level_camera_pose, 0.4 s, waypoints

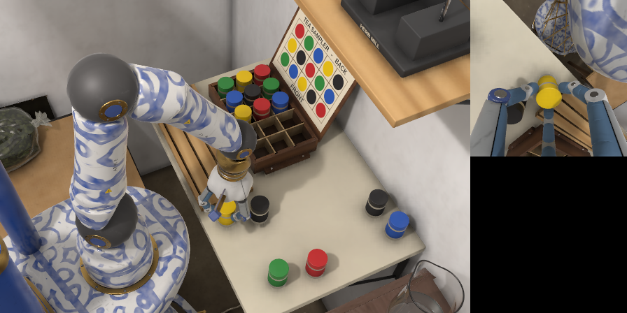R -8 1136 664, -7 100 2, -64 -6 77, 38, tips 0 -27 146, 23 13 146, -24 14 147. Base. Camera 2054, 1 82 57, 100 -1 0
R498784416493600502436494577038t500500500i500500500m500500500 B500500500

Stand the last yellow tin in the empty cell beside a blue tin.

R498780416493600503437493577019t500521491i474485485m527485485
